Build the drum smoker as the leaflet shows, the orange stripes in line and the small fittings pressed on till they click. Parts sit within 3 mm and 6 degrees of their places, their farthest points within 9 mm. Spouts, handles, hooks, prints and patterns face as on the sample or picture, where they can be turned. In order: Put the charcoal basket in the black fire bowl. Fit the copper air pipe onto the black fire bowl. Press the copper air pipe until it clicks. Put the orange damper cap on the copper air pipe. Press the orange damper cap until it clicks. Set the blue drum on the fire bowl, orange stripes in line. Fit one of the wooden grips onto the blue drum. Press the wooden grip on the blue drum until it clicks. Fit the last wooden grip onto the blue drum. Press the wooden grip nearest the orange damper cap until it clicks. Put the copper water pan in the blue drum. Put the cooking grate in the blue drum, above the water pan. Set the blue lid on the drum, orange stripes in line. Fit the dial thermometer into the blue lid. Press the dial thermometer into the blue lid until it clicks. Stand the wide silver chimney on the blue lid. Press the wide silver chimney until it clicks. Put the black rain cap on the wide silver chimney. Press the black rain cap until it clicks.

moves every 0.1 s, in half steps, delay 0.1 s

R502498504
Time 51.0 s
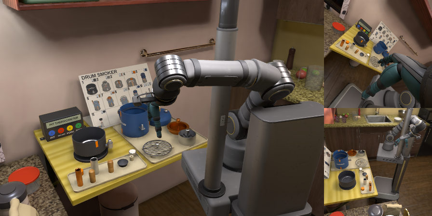C526 R496596419500600500475500597080t513490603i518589604m503590605e576565425

B499504505
B498515517
B496530533
R494502499 B493543548
B490552559
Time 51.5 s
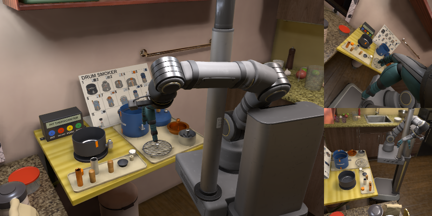C526 R491596411500600500469500595080t513490603i518589604m503590605e572565422

B489557565
B489558566
B490555562
B491547553
B493536541
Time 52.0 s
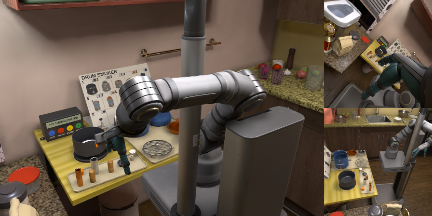C526 R475596377500600500448500585080t513490603i518589604m503590605e552565408

B496522525
B499508510
hold
hold
hold
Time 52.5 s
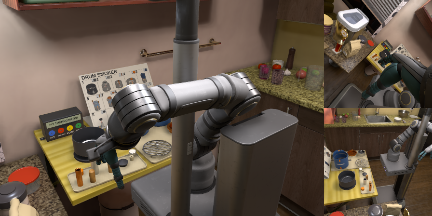C526 R473596368500600500442500582080t513490603i518589604m503590605e546565402

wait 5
Ri501500500m501500500
Ri502500500
Rm502500500
hold
hold
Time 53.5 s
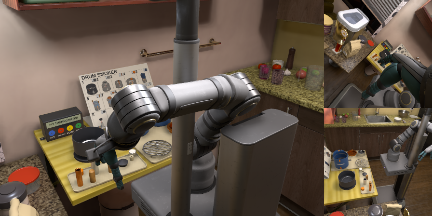C526 R473596368500600500443500582080t513490603i520589604m505590605e546565402

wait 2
R517490499496496500500t500503501i500494501m500496500
R538480495493494500500t500509501i500488501m500491500
R560468490488490500500t500511501i500486501m500488500
R573462484486486500500t500512500i500488500m500488500
R586458478481482500500t500511500i500489500m500488500
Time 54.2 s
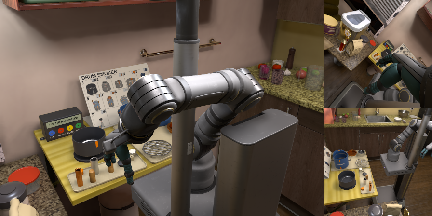C526 R481592366500600495439504579066t513499605i520576606m505580605e549564405

R598456478481478500500t500511500i500496500m500489500
R608454482481476500500t500506500i500496500m500495500
R610454486481474500500t500505500i500497500m500496500
R614454495480472502500t500504500
R614454502479470503500t501518497i500491499m500491498
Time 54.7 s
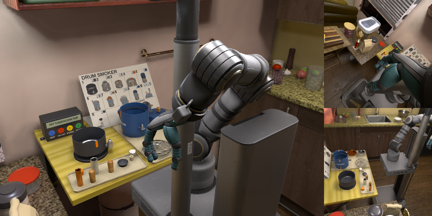C526 R507581360502598478423515562043t513511605i520567606m505568605e561563420

R614454517481470505500t500502500i500498500m500498500
R612458527481468505500t500497500i500501500m500501500
R606462545482468506500
R597464560482468506500
R576470578485472505500i500501500e525530596
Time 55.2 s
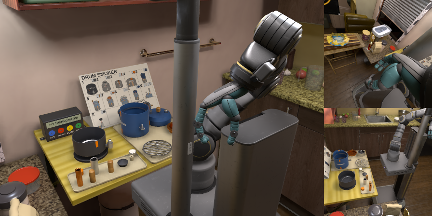C526 R533571367505593464410519538040t513513604i520565605m505566605e572569439

R555476593489474503500
R530486603492476497500
R508494609494478494500
R483504607497480489500
R461512601501482484500
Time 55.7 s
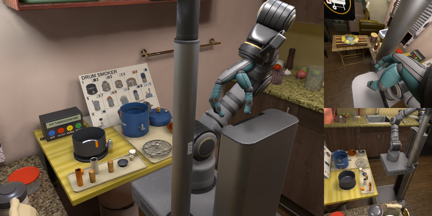C526 R540568390514590458404524518041t513512604i520566605m505566605e574576461

R438520589504484479500e470508559
R419530577507486474500e463494545
R404538568512488470500e456480529
R396546558515490465500e454470514
R392550553516490463500e448460501
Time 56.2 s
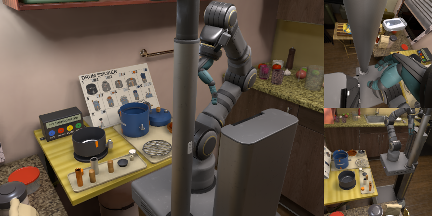C526 R522575408539586466411544509041t513512604i520566605m505566605e565575471

R392556549517492461500e445452490
R394560550517494461500e442450480
R397564552517496461500e440448472
R404568556517498461500e438450464
R410570562515500460500e435452457
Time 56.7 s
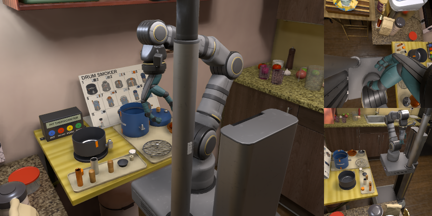C526 R501587418564573478427567511041t513512604i520566605m505566605e554566468

R419572570511504462500e435456453
R427574580509508466500e433462449
R439572591507510469500e438468448
R449570598504512474500e438474445
R463564606500516481500e443480448
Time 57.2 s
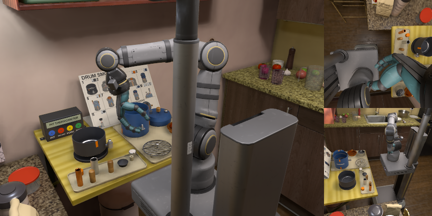C526 R485604436582553479450585518041t513512604i520566605m505566605e539556457

R474560614497518489500
R487552619497520498500
R498548621497522505500
R510542624496522514500
R519538625497522520500
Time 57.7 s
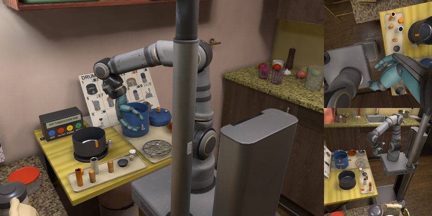C526 R481618464580547463458588522041t513512604i520566605m505566605e522553442

R529534624500522526500
R536534624503522530500
R546532620507522535500
R552532617510520537500
R558532611515518537500
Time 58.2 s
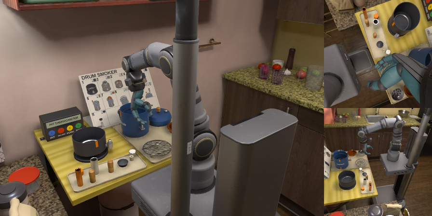C526 R489626491558565451443575532041t513512604i520566605m505566605e512555441

R563534607517518537500e484508533
R569536601521516534500
R572538596525516532500
R575540588529518530500
R576542582531520526500
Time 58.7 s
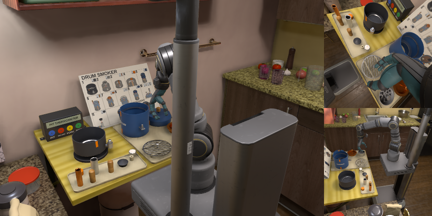C526 R502634512534583456431554549041t513512604i520566605m505566605e510556447

R575544572530520523500
R573548561531520522500
R566548553531520519500
R563548543531522514500e510506530
R559546534529522511500
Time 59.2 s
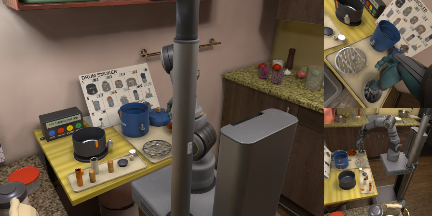C526 R518645527511596474434527570041t513512604i520566605m505566605e513557456

R553544528528522508500
R546540521525522506500
R540536515522522506500
R531532510518520504500
R524526508515518502500
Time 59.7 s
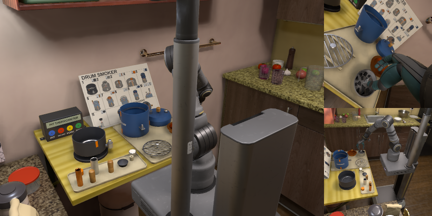C526 R530656534501600494448506585041t513512604i520566605m505566605e516559463

R514520504511514502500
R506516501508510503500
hold
hold
hold
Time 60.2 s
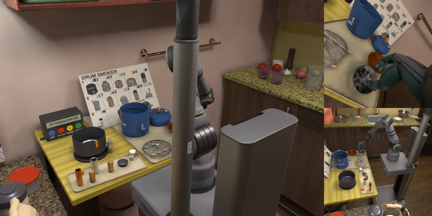C526 R532659534500600500454500589041t513512604i520566605m505566605e517559464

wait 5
R500512500t500505500i500495500m500495500
R500526500
R501536498t500505500i500495500m500495500
R500534500503500499500t500504500i500495500m500495500
R500522500t500504500i500495500m500495500
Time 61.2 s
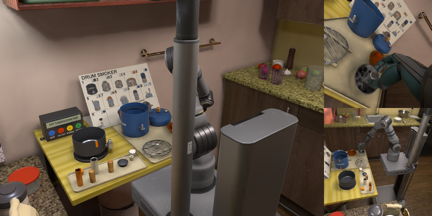C526 R532664534500600500454500589031t513517604i520561605m505561605e515562468

Rt500504500i500495500m500495500
Rt500504500i500495500m500495500
Rt500504500i500495500m500495500
Rt500504500i500494500m500495500
Rt500504500i500494500m500495500
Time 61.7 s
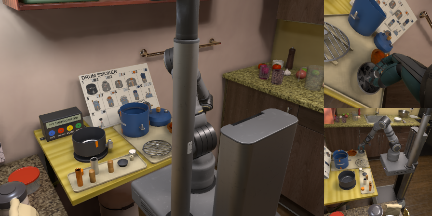C526 R532666534500600501454499589019t513522604i520554606m505554605e515562469

Rt500504500i500494500m500495500
Rt500499500i500499499m500495500
R500496500t500502500i500497499m500499500
R500492500t500508498i499495498m500499499
R500480500t501513496i499493498m500497497
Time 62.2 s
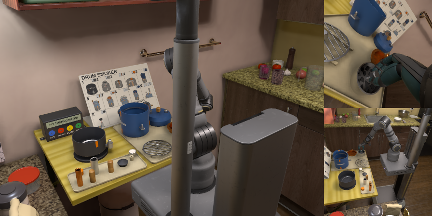C526 R532666534500600501454499589014t513523605i520550606m505549606e515562468

R499468502t501512497i499494498m500496498
R489448498i499493498
R474432496500498500500t501512497m499494498
R445430490499490502500t501513496i498492497m499494497
R418438484499484502500
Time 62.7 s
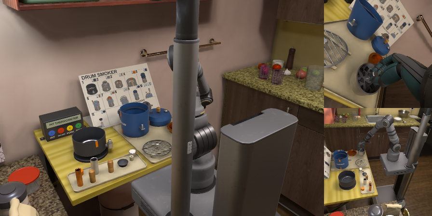C526 R529655533500600501453499588012t513525605i521549606m505550605e520556457

R395454480498478499500t502513496
R384464478500476500500
R380474477500476500500
R380476477500476500500
R378478476500476500500
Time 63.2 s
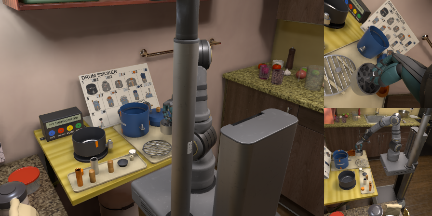C526 R504646528500600500439500579011t513525605i520549606m505549605e526553446

R378476476499476502500
R378476476499476502500
R380476477499474502500
R380476477500474500500
R380476477500476500500
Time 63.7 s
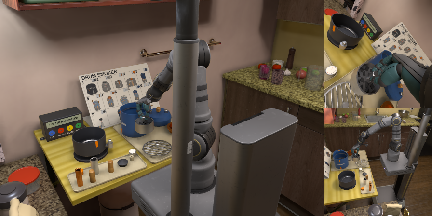C526 R478642523500600500425500567011t513525605i520549606m505549605e523553446

R378476476500476500500e447510502
R378476476499476502500e440514503
R378476476501474503500
R380478477501474503500
R383484477502476501500
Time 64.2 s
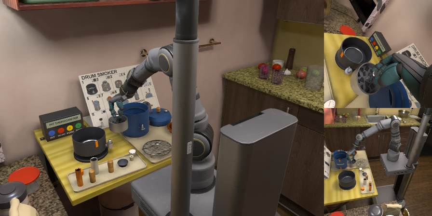C526 R449637518500600500414500550011t513525605i520549606m505549605e510556447

R384492478500478500500
R398512479500480500500
R416534483499482502500
R447560491501488503500
R473576498501492503500
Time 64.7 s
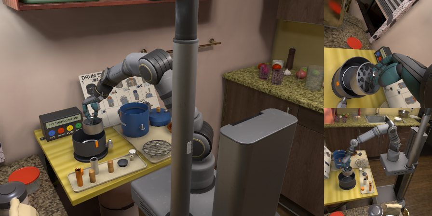C526 R422640512501600500406501533011t513525605i520549606m505549605e494564451

R492574502e472526518
R501560503
R502534501500500500500
hold
hold
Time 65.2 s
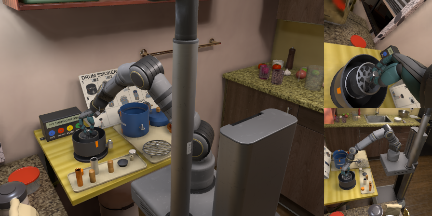C526 R419654512500600500405500531011t513525605i520549606m505549605e489569454

hold
hold
hold
R504496500
hold
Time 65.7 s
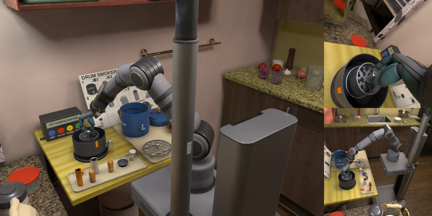C526 R419654512500600500405500531011t513525605i520549606m505549605e489568454

hold
hold
R502498501499500502500
R502500501498500503500
R502508501
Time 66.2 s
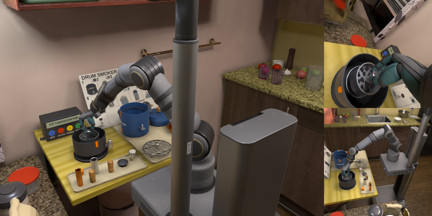C526 R420654512500600500405500531011t513525605i520549606m505549605e490568454

R502514501
R502518501
R502516501
hold
hold
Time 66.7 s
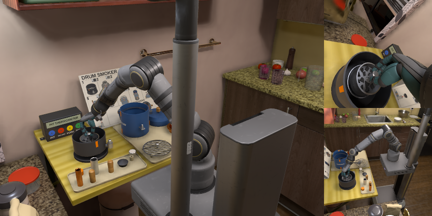C526 R420657512499600499405499531011t513525605i520549606m505549605e489569456

R502498501
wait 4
R502500501
hold
hold
Rt502510497i498494498m500496499
Rt500504499i499498499m500499499
R500494500t500499500i500501500m500501500
R500488500t500499500m500501500
R500472500t500498500i500502500m500502500
R503460495t500498500i500502500m500502500
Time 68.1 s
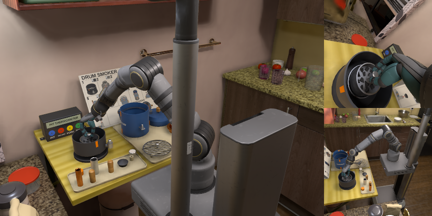C526 R420657512499600499405499531015t513523605i520550606m505551605e489569455

R502462473500494500500t500495500i500507500m500506500
R505474447500488500500t500490500i500513500m500512500
R506488414500478500500t500489500i500515500m500514500
R507498394500470500500t500493500i500510500
R507504382501464498500
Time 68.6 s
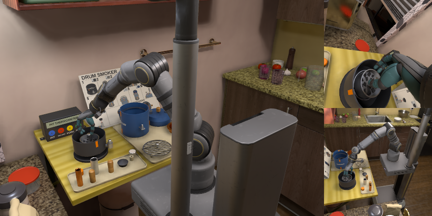C526 R420651503499600500403499524035t513514605i520562606m505562605e494564451

R507508378501462498500m500502500
R509510376501462498500
R509512376498462499500
R507512382498464499500
R507516394498468499500
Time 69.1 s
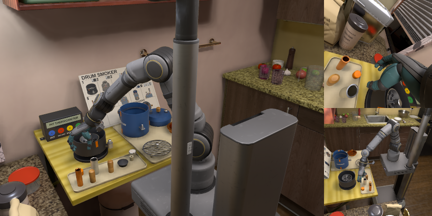C526 R422653471499600500400499491043t513511605i520567606m505567605e502558445

R506522422498480499500
R504526448500490500500e491502488
R503520476
hold
hold
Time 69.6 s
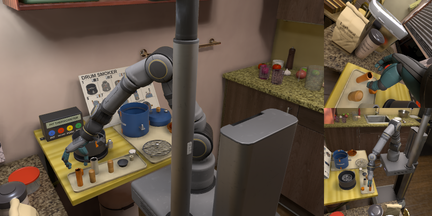C526 R423657456500600501402500479043t513511605i520567606m505567605e502558442

hold
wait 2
R499498502
hold
R499498502
hold
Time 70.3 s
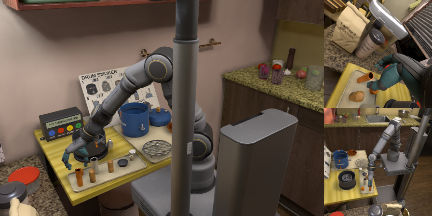C526 R423658456500600500402500479043t513511605i520567606m505567605e502558442

hold
R502512501498498499500t500506500i500495500m500495500
R502528501
R500536500i500494500
R502534501t500505500i500494500m500495501
R502522501t500505500i500494500m500496501
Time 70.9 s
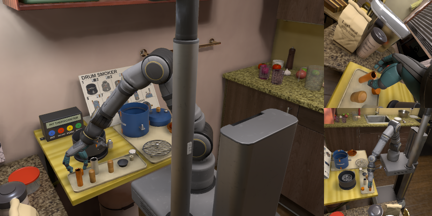C526 R423662456500600500402500478033t513516605i520562606m505562605e499560444

Rt500505500i500493500m500495500
Rt500505500i500493500m500494500
Rt500505500i500493500m500494500
Rt500505500i500493500m500494500
Rt500501499i500498499m500494499
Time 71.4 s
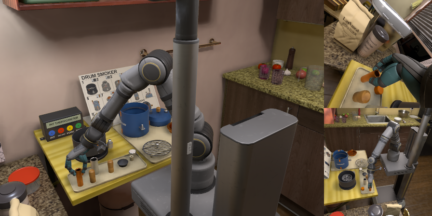C526 R423665456500600500402500478018t513523605i520553606m505555606e497561444

Ri499499499m500494499
Rt501507499i499495499m500498499
R502496501t501512498i499493499m500498499
R502492501t501513497
R502482501m500497498
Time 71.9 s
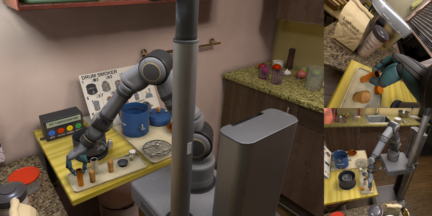C526 R423665456500600500402500478015t513523605i521550606m505551606e497561444

R501470503m500496498
R501448506i498493497
R504430512
R513418529m500495498
R522420551
